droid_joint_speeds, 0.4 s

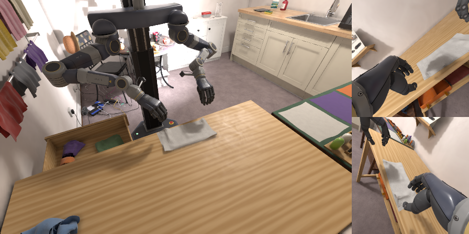R joints 56 80 -106 114 50 -33 32, 467 -76 884, 17 17 -97, 70 67 24, 44, tips 15 17 124, 21 76 126, 4 77 126, -13 77 122, -27 79 109. L joints 92 57 -120 128 -1 -45 57, 445 202 871, 42 -6 -91, -90 13 -42, 30, tips 15 -24 124, 21 -69 125, 4 -69 125, -13 -70 122, -27 -71 110. Torso joints 531. Base. Camera 1084 -234 1449, -69 28 -67, 40 92 -3

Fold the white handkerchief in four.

[-0.59, 0.40, -0.18, -0.61, 1.19, 0.39, -0.95, 0.54, 0.000, 0.000, 0.000, 0.000, 0.000, 0.000, 0.000, 0.000, 0.000, 0.000, 0.000, 0.000, 0.000, 0.000, 0.000, -0.01, 0.01, 0.01, 0.01, 0.01, -0.01, 0.01, 0.69, 0.000, 0.000, 0.000, 0.000, 0.000, 0.000, 0.000, 0.000, 0.000, 0.000, 0.000, 0.000, 0.000, 0.000, 0.000, -0.003, 0.000, 0.000, 0.000]
